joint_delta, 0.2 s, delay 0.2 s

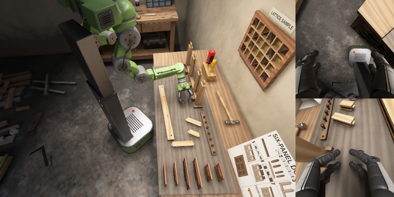R joints 21 -25 50 61 107 105 -12, 331 -466 56, -24 -59 -77, -80 57 -19, 21, tips 19 -18 146, 18 19 147, -18 19 147, -18 -19 146. L joints 19 -34 91 55 59 -147 130, 426 315 231, 0 0 -100, 0 -100 0, 126, tips 18 74 147, 18 -74 147, -18 -74 147, -18 74 147. Torso joints 814. Base. Camera -296 -844 989, 36 51 -78, 76 -65 -8

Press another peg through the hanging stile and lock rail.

R659453483518520162378501t500501500m500501500r500500500 L499502498499499501500500 B500500500
